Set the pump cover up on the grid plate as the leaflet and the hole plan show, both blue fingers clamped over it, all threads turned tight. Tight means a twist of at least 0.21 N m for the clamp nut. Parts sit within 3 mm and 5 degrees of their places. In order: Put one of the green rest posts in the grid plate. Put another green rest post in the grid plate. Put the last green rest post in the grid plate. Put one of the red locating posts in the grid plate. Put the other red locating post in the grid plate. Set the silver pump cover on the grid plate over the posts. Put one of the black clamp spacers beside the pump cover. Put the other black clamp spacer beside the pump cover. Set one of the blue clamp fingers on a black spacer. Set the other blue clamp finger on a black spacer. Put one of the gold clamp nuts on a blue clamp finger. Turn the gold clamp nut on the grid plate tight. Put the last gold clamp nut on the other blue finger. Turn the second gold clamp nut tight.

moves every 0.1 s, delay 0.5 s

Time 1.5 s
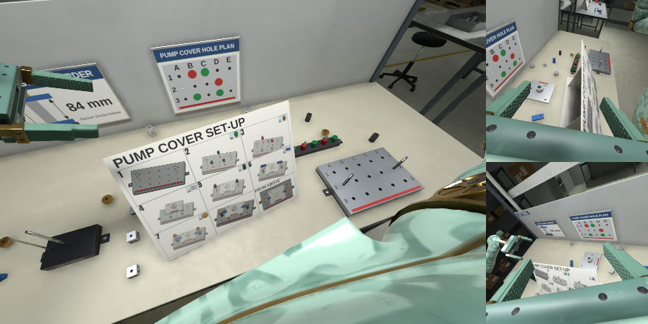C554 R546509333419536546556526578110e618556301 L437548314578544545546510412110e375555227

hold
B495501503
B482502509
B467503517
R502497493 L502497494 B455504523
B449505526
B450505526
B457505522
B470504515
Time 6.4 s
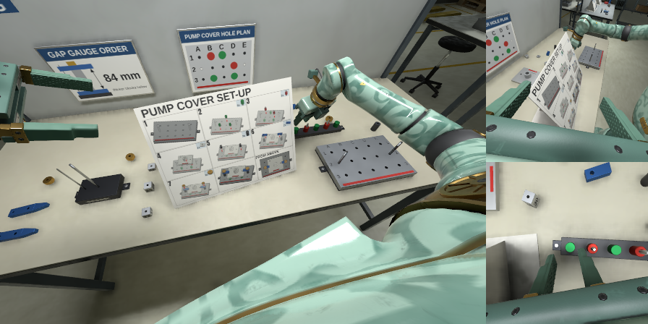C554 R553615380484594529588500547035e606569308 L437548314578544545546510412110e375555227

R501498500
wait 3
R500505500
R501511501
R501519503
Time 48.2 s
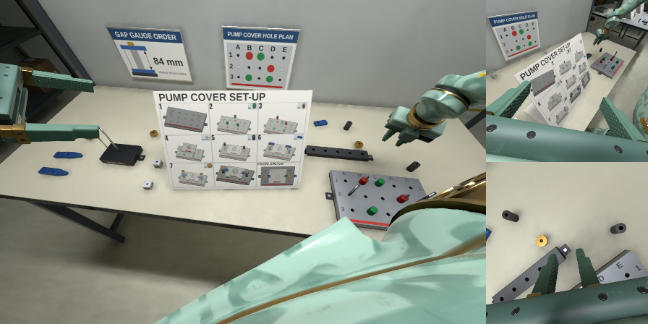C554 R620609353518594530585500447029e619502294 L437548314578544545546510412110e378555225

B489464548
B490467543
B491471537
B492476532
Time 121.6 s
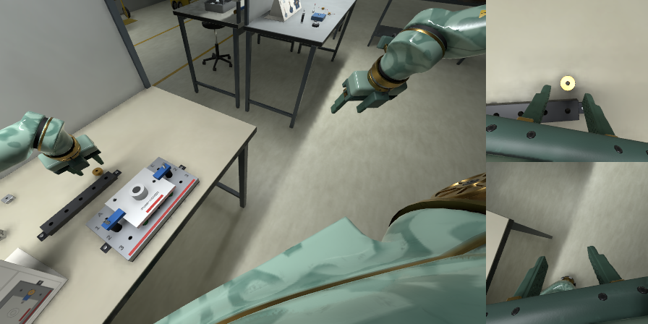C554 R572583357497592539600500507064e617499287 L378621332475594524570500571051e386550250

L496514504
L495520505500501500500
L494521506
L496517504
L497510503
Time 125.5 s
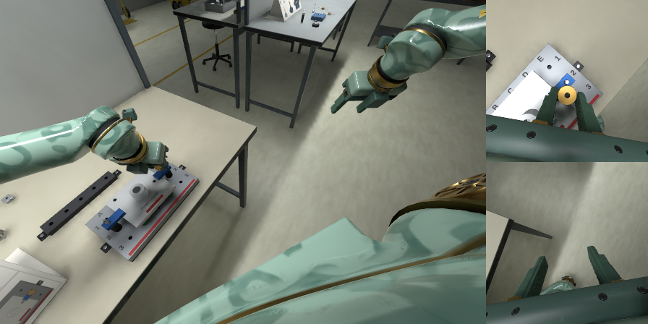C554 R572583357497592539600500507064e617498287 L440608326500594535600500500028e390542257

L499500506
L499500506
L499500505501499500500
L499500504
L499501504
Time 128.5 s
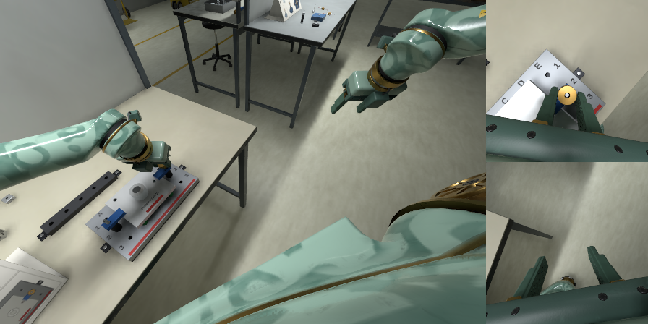C554 R572582357497592539600500507064e617499287 L439613330500593536600499501030e392546259

L500500500485500500500
L500500499484500501500
L500499499484500501500
L500498499484499500500
L500499499490484499500
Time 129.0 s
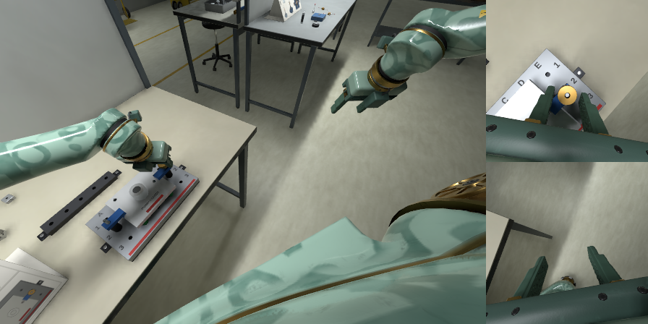C554 R572582357497592539600500507064e617499287 L439613330500595532600499501039e393546260

L500499500497465500500
L500499499500454500500
L500500499500452500500
L500500500501452500500
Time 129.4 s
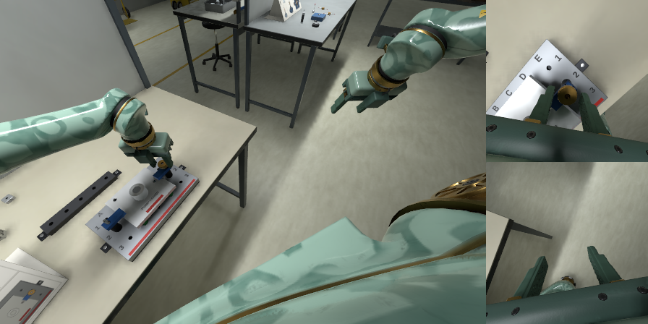C554 R572582357497592539600500507064e617498287 L439613330500600510600500501039e401543266

L500500500501452500500
L500500499501451500500
L500500499500451500500
L500500499500452500500
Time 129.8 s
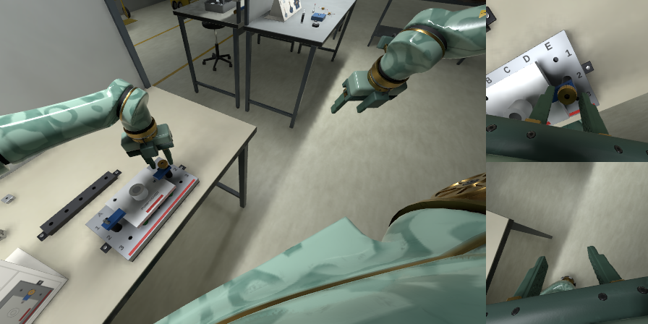C554 R572582357497592539600500507064e617498287 L440613330500600500591500542039e404543269

L501500500501452500500
L500499500501452500500
L500499499500452500500
L500500499500452500500
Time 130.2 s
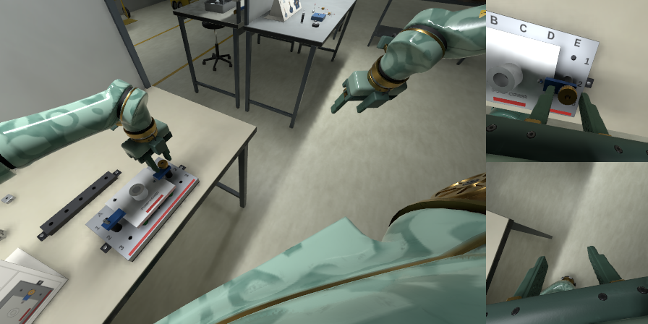C554 R572582357497592539600500507064e617499287 L439613330500600500540500592039e404546268

L501500499501453500500
L501500500501468500500
L500500500500487500500
hold
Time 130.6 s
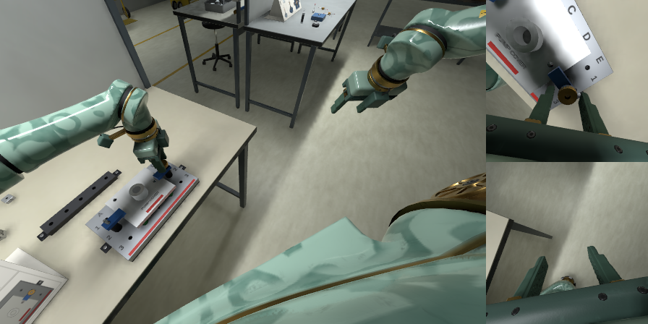C554 R572582357497592539600500507064e617499287 L439613330500600500469500595039e404550268

L500499499500501500461
hold
L500500500500500500500
L500500500
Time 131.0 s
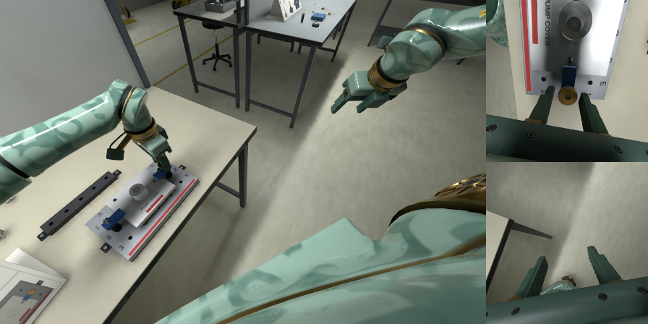C554 R572582357497592539600500507064e617499287 L439613330500600500419500559039e404553267

hold
hold
L501499499500502500500
L501499499500519500500
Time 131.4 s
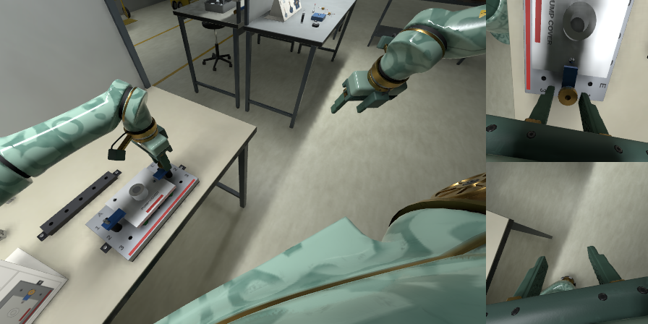C554 R572582357497592539600500507064e617499287 L439613330500600500418500558039e404553267

L501499499499540500500
L501499499499553500500
L501499499499556500500
L500499499499556500500
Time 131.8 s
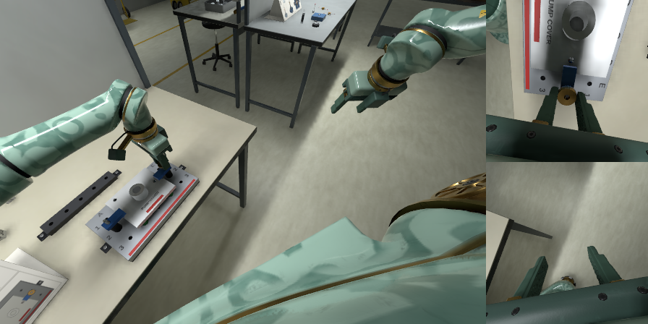C554 R572583357497592539600500507064e617498287 L439613330500600500418500557028e405553267

L500499499499556500500
L500499499499556500500
L500499499499556500500
L500498499499555500500
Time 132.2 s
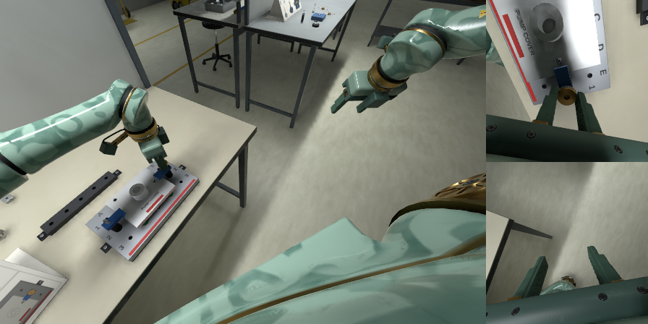C554 R572582357497592539600500507064e617499287 L439613330500600500455500589028e404550268

L500498499499555500500
L499498499500556501500
L499498499500556501500
L499498499499555501500
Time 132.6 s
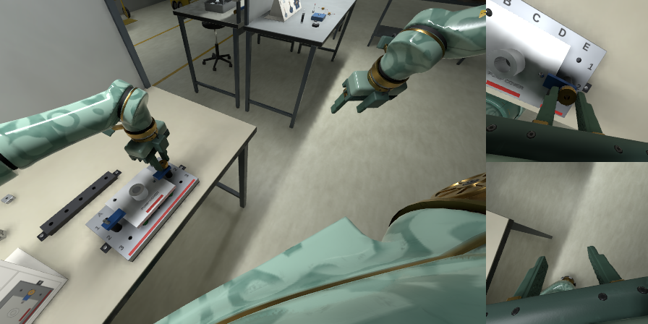C554 R572583357497592539600500507064e617498287 L439613330500600500536500593028e404546268

L499498499499555501500e501495501
L499498499499556501500
L499498499499556501500
L499498499499555501500
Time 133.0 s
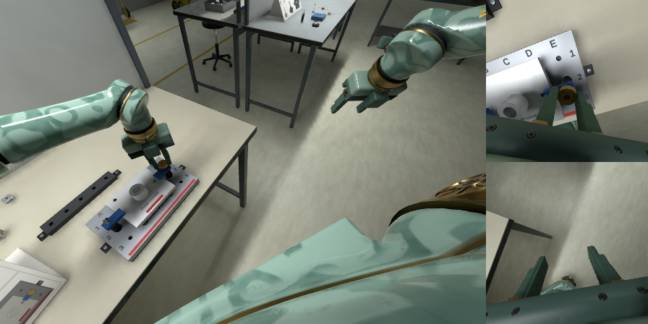C554 R572583357497592539600500507064e617498287 L440613330500600500593499537028e404542269

L499498499499556501500
L499498499499555501500
L499498499499555500500
L499497499499556500500
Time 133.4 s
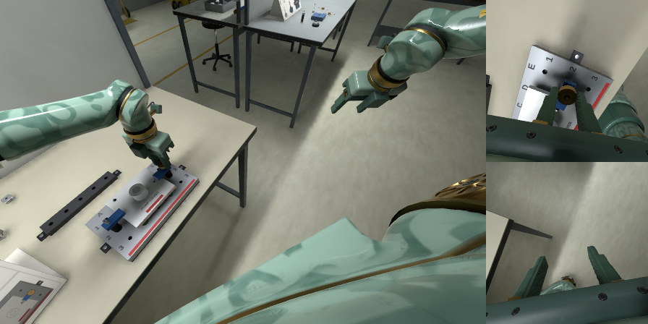C554 R572582357497592539600500507064e617498287 L440613330501600500590500457028e405540269

L499497499499555501500
L499497499499556501500
L499497499499555500500
L499497499499556501500
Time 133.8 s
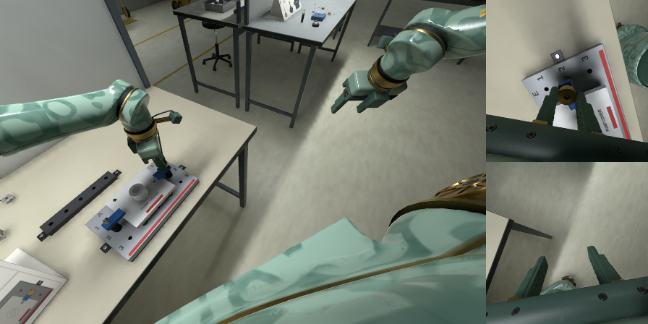C554 R572582357497592539600500507064e617498287 L440614330500600500529500404028e406537270

L499497499499554501500
L498497499499536501500
L498497499500515501500
hold
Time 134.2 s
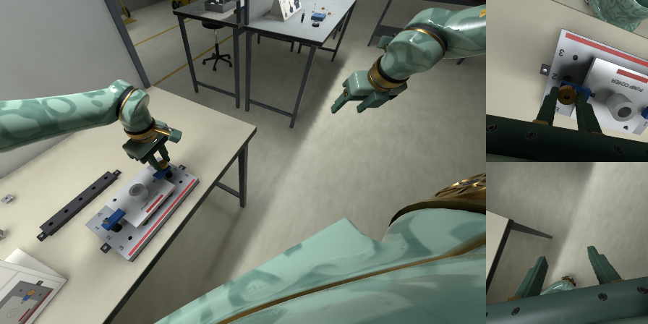C554 R572582357497592539600500507064e617498287 L440614330500600500449500414028e406535270

hold
L500499499500500500500
hold
hold
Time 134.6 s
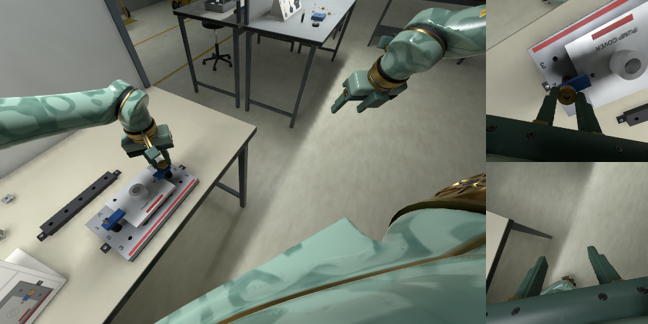C554 R572582357497592539600500507064e617498287 L440614330501600500405501469028e407533270

hold
L500499499500500500500
hold
hold
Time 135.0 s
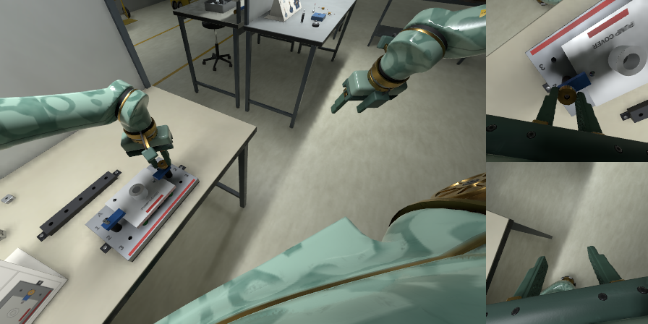C554 R572582357497592539600500507064e617498287 L440614330501600500404501472028e407533270

hold
L499498499500476501511
L499497499500453500500
L499498499501445500500
L499500500501446500500
L500500500501445500500
L500500499501445499500
L500499499501445499500
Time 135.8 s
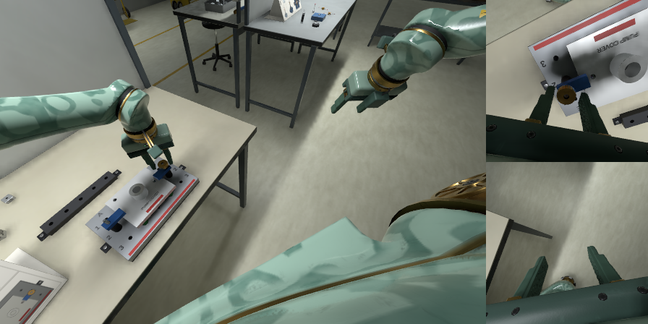C554 R572582357497592539600500507064e617498287 L440613330500600500413500450039e407533271

L500499499501445500500
L500500500501445500500
L501500500501445500500
L500500500501445500500
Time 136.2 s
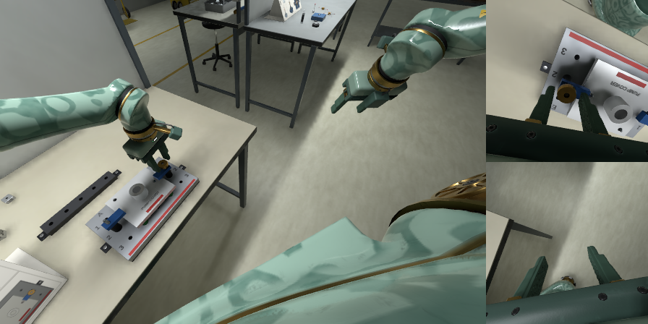C554 R572582357497592539600500507064e617498287 L439613330500600500477500403039e406534270

L500499499501445500500
L500500499501445500500
L501500499501446499500
L501500500501446500500
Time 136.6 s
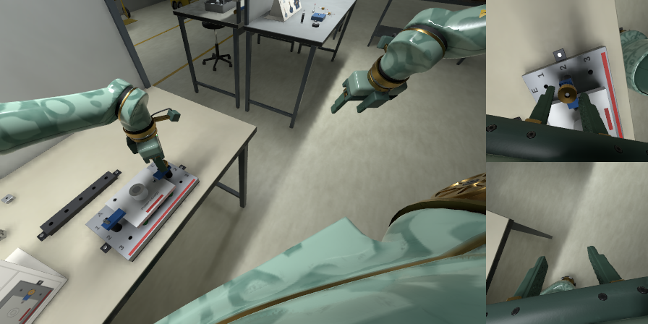C554 R572582357497592539600500507064e617498287 L439613330500600500546500411039e405536270

L500499500501445500500
L500499499501445500500e498511498
L500500499501445500500
L500500499500445500500
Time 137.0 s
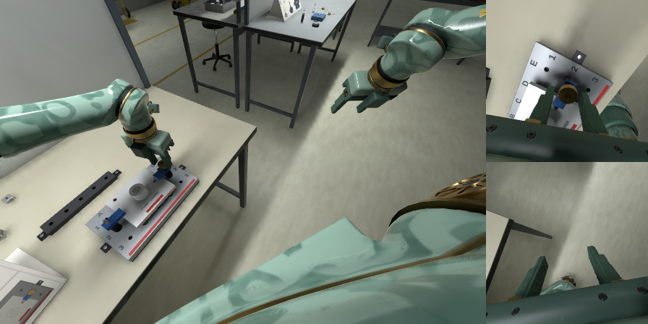C554 R572582357497592539600500507064e617498287 L439613330500600500599500484039e405539270

L500500500500445500500
L501500500501445500500
L501500499501445500500
L500500499501446500500
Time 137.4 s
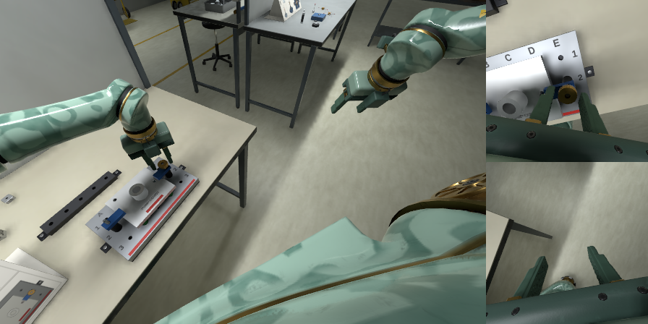C554 R572582357497592539600500507064e617498287 L439613330500600500579500561039e404542269

L500500499501445500500
L500499500501445500500
L501500499500449500461
L501500499500468500500
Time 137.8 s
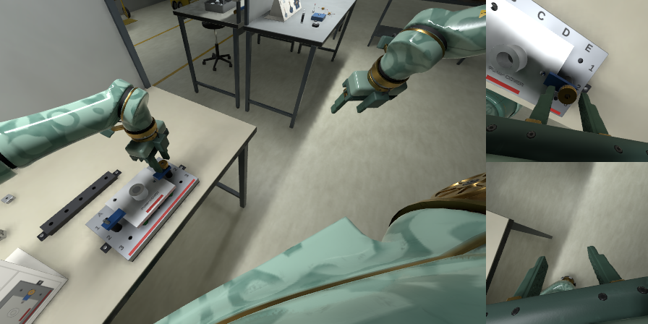C554 R572583357497592539600500507064e617498287 L440613330500600500510500600039e404546268

L500501500500493500500
L501501499500521499500
L501501499500544500500
L501501499499555500500
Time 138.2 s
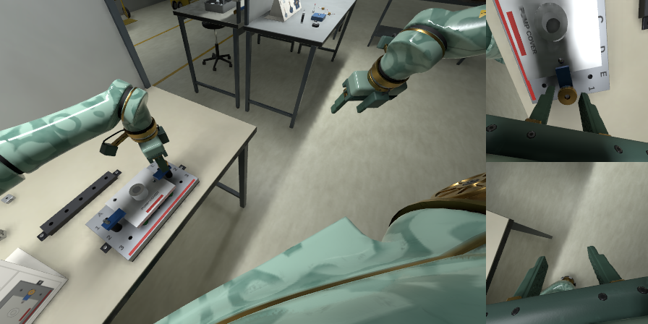C554 R572582357497592539600500507064e617498287 L439613330500600500434500575039e404550268

L501501499499557500500
L500500499499557500500
L500500499499557500500
L500500499499556501500
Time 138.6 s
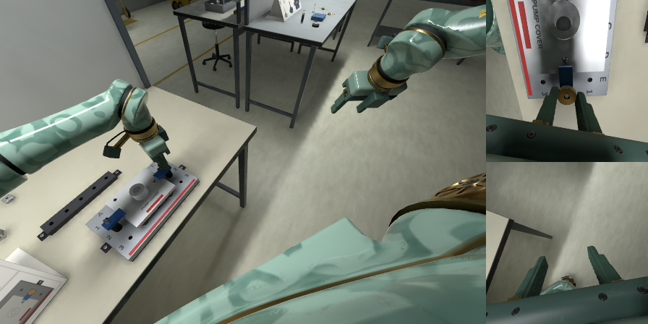C554 R572582357497592539600500507064e617499287 L439613330500600500436500577028e404551268

L500500499499555501500
L500500498498555501500
L500500498498555501500
L500500498499555501500
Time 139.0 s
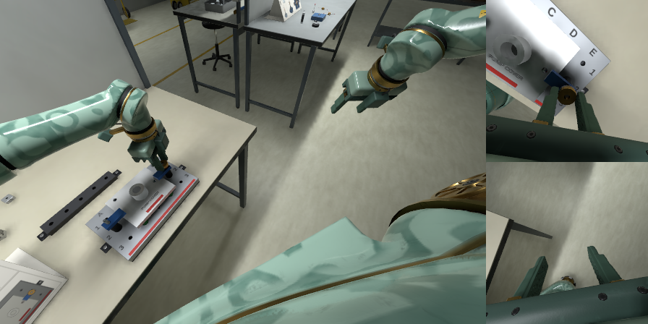C554 R572583357497592539600500507064e617499287 L439613330500600501514499599028e404546268

L500500498499556501500
L499500499498556501500
L499499499498555501500
L499499499499555501500
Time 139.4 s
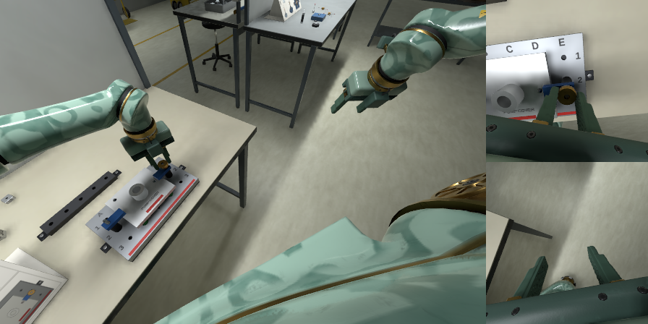C554 R572583357497592539600500507064e617498287 L440613330500600501583500556028e404543269

L499499499499555501500
L499499499499556501500
L498499499499555501500
L498499499499555500500
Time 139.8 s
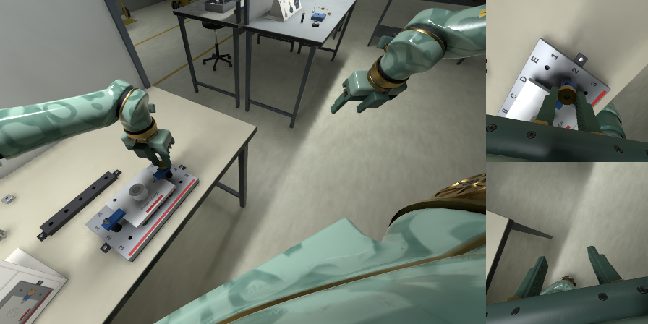C554 R572583357497592539600500507064e617498287 L440613330500600500597500477028e405539269

L498499499499555500500
L498499499499556501500
L498499499499555501500
L498499499499555501500
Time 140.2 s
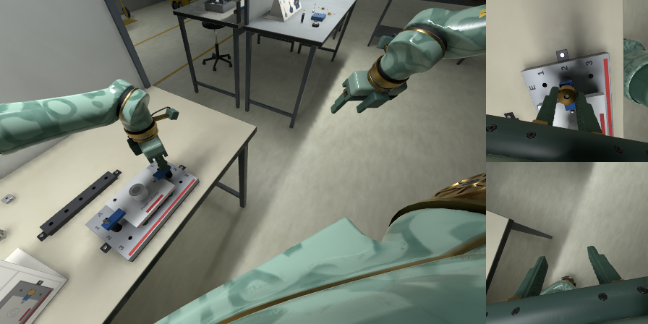C554 R572583357497592539600500507064e617498287 L440613330500600500549500413028e406537270

L498499500499555501500
L498499500499555501500
L498499500499552502500
L498498500499533502500
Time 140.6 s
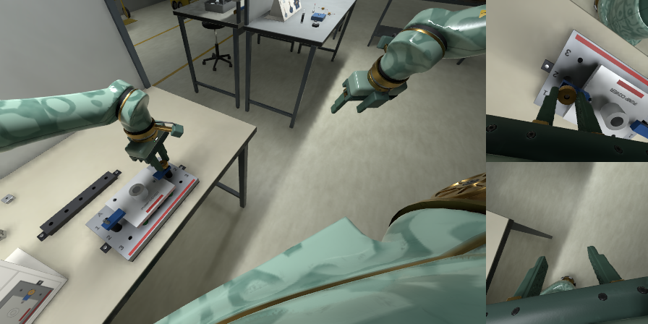C554 R572583357497592539600500507064e617498287 L440614330501600500469501405028e406534270

hold
L498499500500501501500
hold
L498499500500496501511
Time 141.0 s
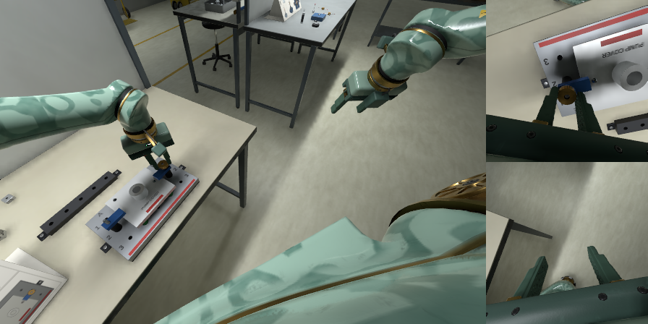C554 R572582357497592539600500507064e617498287 L440614330501600500409501458028e406533270

L498499500501477501500
L499499500501456500500
L500499499501446500500
L500499500501444500500e498505499
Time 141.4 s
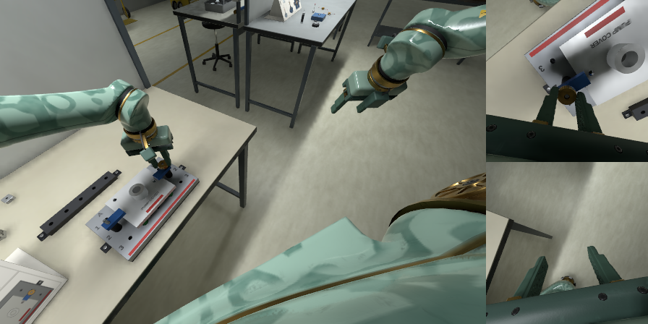C554 R572582357497592539600500507064e617498287 L440614330501600500403501476028e407532271

L500499500501445500500
L500500500501445500500
L500500499501444500500
L500500499501444499500
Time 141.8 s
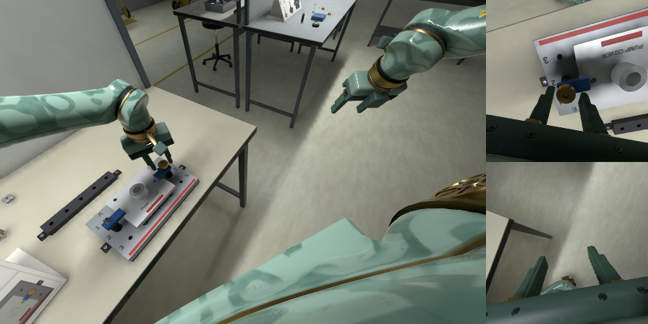C554 R572582357497592539600500507064e617498287 L440614330501600500422500438039e407533271

L500499499501445499500
L500499500501445500500
L501500500501444500500
L501500499501445500500
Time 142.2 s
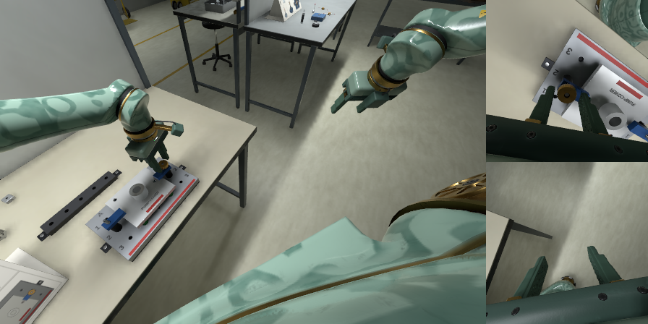C554 R572583357497592539600500507064e617499287 L439614330500600500493500400039e406535270

L500500499501445500500e497509498
L500500500501445500500
L500500499501445499500
L500499500501445500500
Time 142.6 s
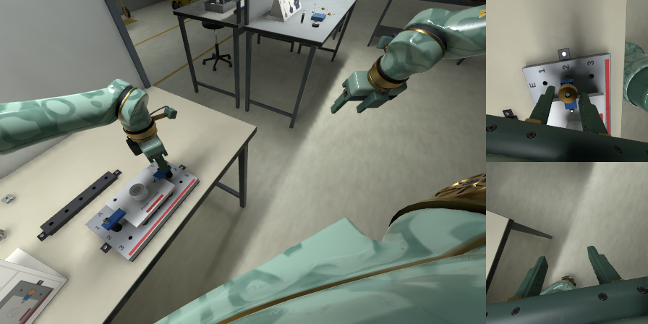C554 R572583357497592539600500507064e617499287 L440613330500600500569500428039e406536270

L501500499500444500500
L501500500501445500500
L500500499501445500500
L500500499501445500500
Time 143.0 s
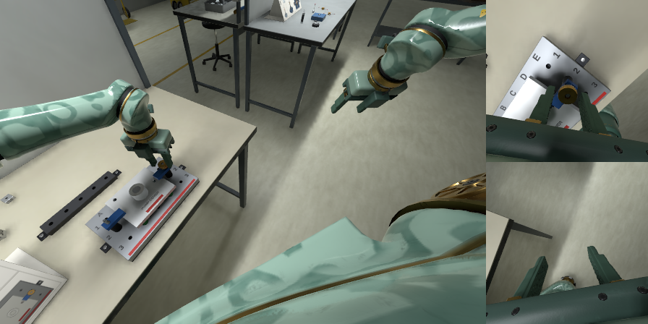C554 R572582357497592539600500507064e617498287 L440613330500600500600500502039e405540269

L500499499501444500500
L500499500500444500500
L501500500500445499500
L501500499501445500500
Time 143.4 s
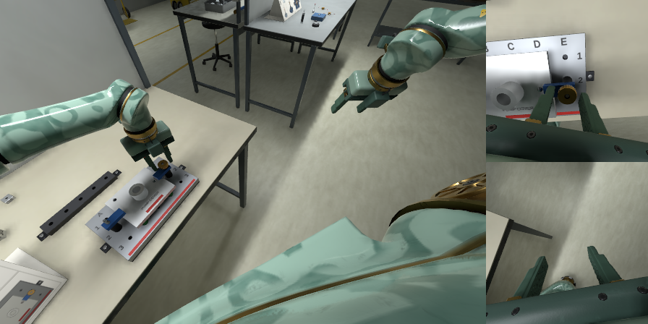C554 R572582357497592539600500507064e617498287 L440613330500600500567500575039e404543269

L500500499501445500500
L500500499501448500461
L500501499500467500500
L500500500500492500500
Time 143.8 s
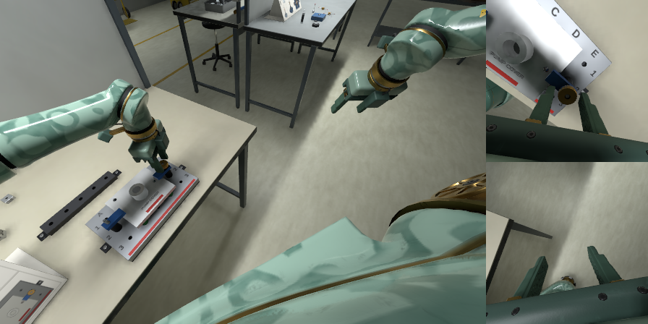C554 R572582357497592539600500507064e617498287 L439613330500600500500500600039e404546268

L501500499499522500500
L501500499499544500500
L501500499499554500500
L501500499499556500500
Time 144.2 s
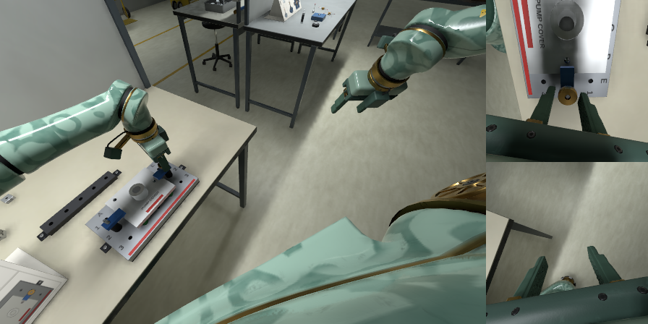C554 R572582357497592539600500507064e617498287 L439613330500600500428500569037e404550268

L501500499499556500500
L501500499499557500500
L501500499499557500500
L500500498499556500500
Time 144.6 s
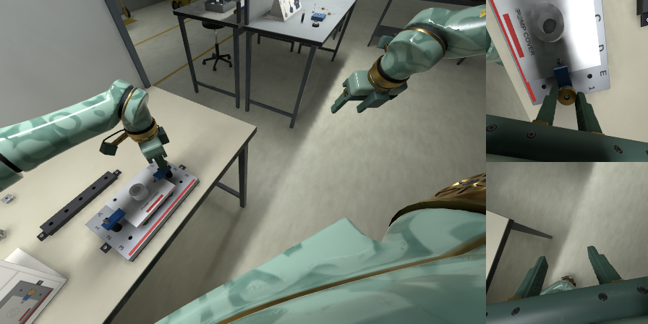C554 R572582357497592539600500507064e617498287 L439613330500600500453500588028e404549268

L500499498499556500500
L500499498498556500500
L500499498498556501500
L500499498499556501500
